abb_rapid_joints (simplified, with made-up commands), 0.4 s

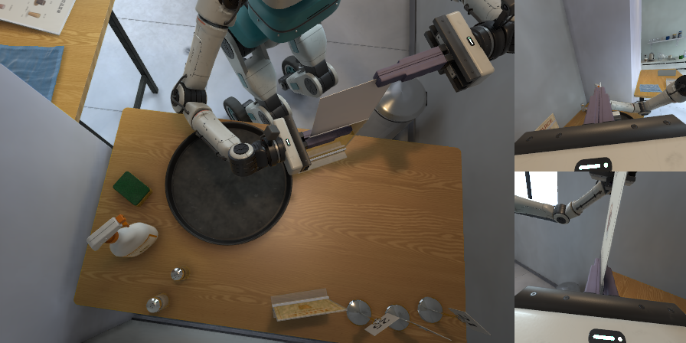R joints 11 41 10 104 119 -75 120, 466 -206 237, 31 95 -8, 95 -31 1, 3. L joints 83 1 -48 60 -50 67 126, 469 -195 459, -31 -95 -6, -95 31 0, 0. Torso joints 246. Camera 583 -559 978, -21 16 -97, 61 79 0
T_ROB_R: MoveAbsJ [10.8,40.5,10.2,104.0,118.8,-74.6,119.9], v10, fine, tool0;
T_ROB_R: g_MoveTo 3.3;
T_ROB_L: MoveAbsJ [82.8,1.0,-47.7,59.9,-50.0,67.2,125.5], v10, fine, tool0;
T_ROB_L: g_MoveTo 0.0;
Set_torso [245.6];

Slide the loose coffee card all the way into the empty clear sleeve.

T_ROB_R: MoveAbsJ [10.5,40.5,10.1,103.8,118.8,-74.7,119.9], v10, fine, tool0;
T_ROB_R: g_MoveTo 0.0;
T_ROB_L: MoveAbsJ [84.4,0.1,-48.1,58.9,-50.3,67.3,126.0], v30, fine, tool0;
